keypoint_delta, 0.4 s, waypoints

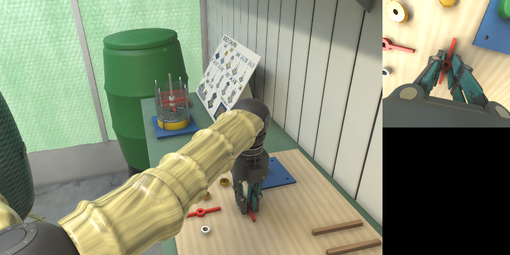R 106 526 580, 0 100 0, 98 0 19, 18. Base. Camera 555, -3 47 88, 100 6 0

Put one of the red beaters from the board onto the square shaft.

R494441514517500504482500498 B500500500
